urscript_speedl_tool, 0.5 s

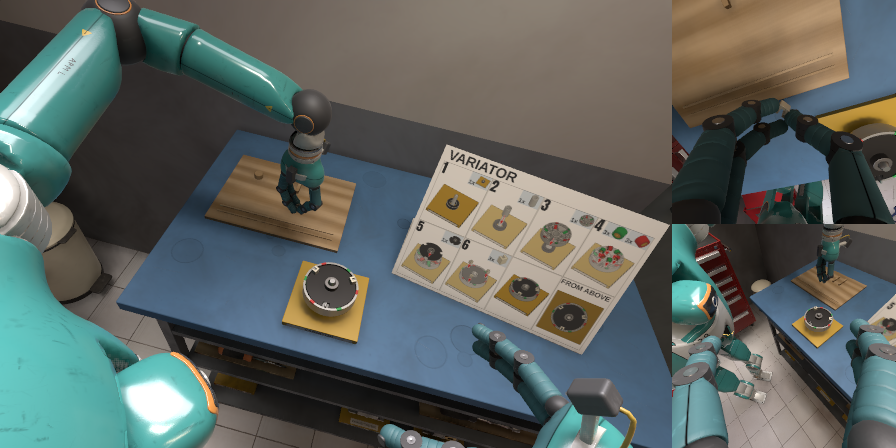R 158 357 119, -59 50 64, 75 5 65, 126, tips 0 -75 146, 12 74 147, -12 74 147. L 0 575 546, -2 100 5, 82 5 -57, 0, tips 0 9 145, 12 -13 147, -12 -3 144. Base. Camera 687, 10 75 66, 99 -14 0

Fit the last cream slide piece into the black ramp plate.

speedl(in_tool([0.000, 0.000, 0.000, 0.00, 0.00, 0.00]), a=5) # right
rq_move(0) # right
set_thumb([0.000, 0.000, 0.000]) # right
set_index([0.000, 0.000, 0.000]) # right
set_middle([0.000, 0.000, 0.000]) # right
speedl(in_tool([-0.101, 0.126, -0.040, 0.02, -0.05, -0.69]), a=5) # left
rq_move(255) # left
set_thumb([0.000, 0.000, 0.000]) # left
set_index([0.000, 0.000, 0.000]) # left
set_middle([0.000, 0.000, 0.000]) # left
set_base([0.000, 0.000, 0.000])
